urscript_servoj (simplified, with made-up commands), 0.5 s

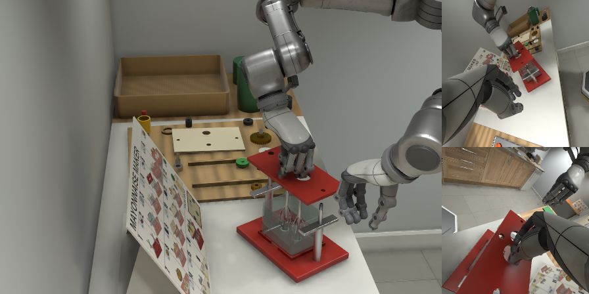R joints 78 61 -77 107 111 -50 -38, 611 -136 194, 2 -2 -100, -1 100 -2, 0, tips 18 42 122, 19 60 124, 7 48 68, -11 46 60. L joints 61 45 -39 99 94 -80 -29, 654 117 248, 0 0 -100, -6 100 0, 14, tips 16 -35 134, 25 -66 135, 6 -66 135, -11 -66 131. Torso joints 813. Base. Camera 1401 765 925, -49 -72 -49, -83 56 0
right: servoj([1.3593, 1.0600, -1.3489, 1.8681, 1.9383, -0.8812, -0.6594])
right: rq_move(255)
right: set_thumb([0.018, 0.042, 0.122])
right: set_index([0.019, 0.060, 0.124])
right: set_middle([0.007, 0.048, 0.068])
right: set_ring([-0.011, 0.046, 0.060])
left: servoj([1.0594, 0.7906, -0.6868, 1.7229, 1.6411, -1.3916, -0.5033])
left: rq_move(220)
left: set_thumb([0.016, -0.035, 0.134])
left: set_index([0.025, -0.066, 0.135])
left: set_middle([0.006, -0.066, 0.135])
left: set_ring([-0.011, -0.066, 0.131])
set_torso([0.813])
set_base([0.000, 0.000, 0.0000])

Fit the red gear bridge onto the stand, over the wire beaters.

right: servoj([1.3484, 1.0506, -1.3680, 1.8595, 1.9409, -0.8562, -0.6827])
right: set_thumb([0.022, 0.074, 0.104])
right: set_index([0.026, 0.031, 0.101])
right: set_middle([0.007, 0.048, 0.067])
left: servoj([1.0614, 0.7919, -0.6852, 1.7245, 1.6436, -1.3931, -0.5012])
left: set_thumb([0.016, -0.036, 0.134])
set_torso([0.810])
set_base([0.000, 0.000, 0.0005])
